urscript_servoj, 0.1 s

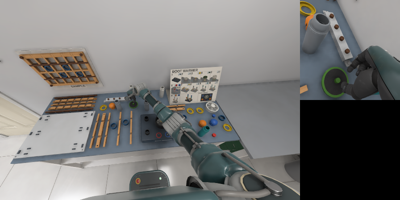R joints 45 -1 -40 52 33 -54 -11, 662 90 69, 0 0 -100, 76 65 0, 13, tips 15 27 124, 15 66 125, 6 44 74, -10 40 66, -21 39 60. Torso joints 792. Base. Camera 130 -9 726, 62 -6 -78, -9 -100 0
servoj([0.7858, -0.0166, -0.6984, 0.9134, 0.5789, -0.9360, -0.1977])
rq_move(220)
set_thumb([0.015, 0.027, 0.124])
set_index([0.015, 0.066, 0.125])
set_middle([0.006, 0.044, 0.074])
set_ring([-0.010, 0.040, 0.066])
set_little([-0.021, 0.039, 0.060])
set_torso([0.792])
set_base([0.000, 0.000, 0.0000])

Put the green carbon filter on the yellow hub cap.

servoj([0.7823, -0.0233, -0.6981, 0.8798, 0.5835, -0.9064, -0.2150])
rq_move(219)
set_thumb([0.015, 0.026, 0.124])
set_index([0.015, 0.067, 0.125])
set_ring([-0.010, 0.041, 0.066])
set_little([-0.022, 0.039, 0.059])
set_base([0.000, 0.000, 0.0001])
